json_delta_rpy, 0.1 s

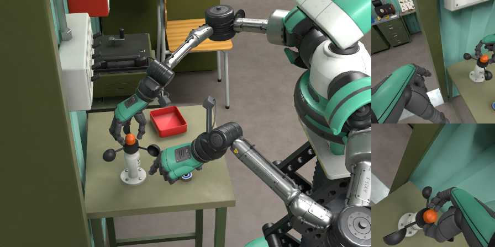R 586 -108 159, -1 0 -100, 98 19 -1, 37, tips 15 21 124, 24 73 126, 6 73 126, -10 40 66, -21 40 59. L 483 150 256, -1 -41 -91, -100 0 1, 72, tips 15 12 123, 15 -106 124, 6 -44 74, -10 -40 67, -21 -39 60. Base. Camera 588 1137 1176, -10 -78 -62, -99 14 0

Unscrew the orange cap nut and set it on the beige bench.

{"right": {"position": {"x": 0.7, "y": 0.1, "z": 0.9}, "rotation": {"roll": 0.0, "pitch": -0.2, "yaw": -12.2}, "grip": 0.38}}
